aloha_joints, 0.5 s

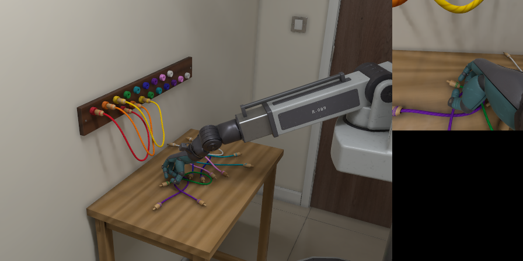R joints -27 71 75 -27 -36 85, 652 282 21, 17 42 -89, 86 -50 -8, 8, tips 18 28 104, 18 67 105, 6 36 87, -8 31 78, -18 32 70. Torso joints 703. Base. Camera 74 1376 784, 36 -83 -42, -91 -40 1
[-0.476, 1.239, 0.075, -0.470, -0.628, 1.478, 0.09, 0.018, 0.028, 0.104, 0.018, 0.067, 0.105, 0.006, 0.036, 0.087, -0.008, 0.031, 0.078, -0.018, 0.032, 0.070, 0.703, 0.000, 0.000, 0.000]

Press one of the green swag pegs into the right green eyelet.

[-0.464, 1.203, 0.093, -0.489, -0.590, 1.496, 0.06, 0.018, 0.031, 0.104, 0.018, 0.065, 0.105, 0.006, 0.036, 0.087, -0.009, 0.031, 0.077, -0.018, 0.032, 0.071, 0.703, 0.000, 0.000, 0.000]
